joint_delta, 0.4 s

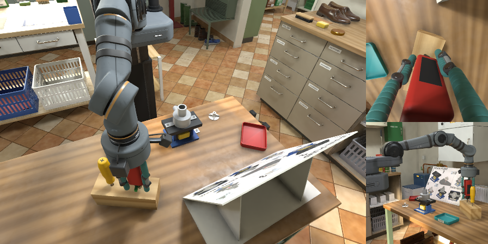R joints 4 14 70 49 -20 72 22, 692 -167 113, -1 1 -100, 87 50 0, 49. Torso joints 851. Base. Camera 1006 -186 637, -64 32 -70, 43 90 2

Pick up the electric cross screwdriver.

R500500501500500499500489
